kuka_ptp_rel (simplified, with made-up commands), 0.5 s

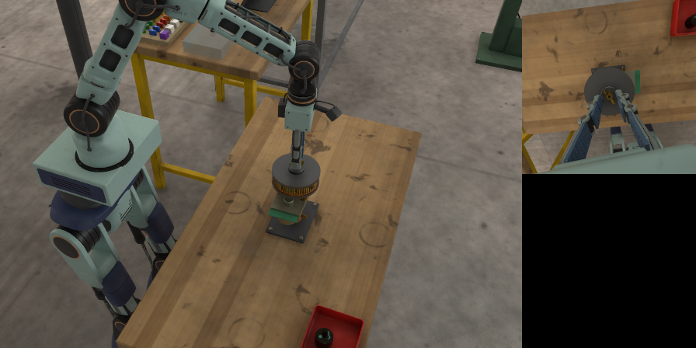R joints -13 24 4 95 -2 60 7, 511 134 241, 0 0 -100, 17 -99 0, 32. Torso joints 438. Base. Camera 788 -823 1185, -26 65 -71, 93 37 0

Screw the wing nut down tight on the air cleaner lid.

PTP_REL {A1 0.05, A2 0.67, A3 0.02, A4 0.84, A5 -0.11, A6 -1.57, A7 -0.56}
GRIP(6.4)
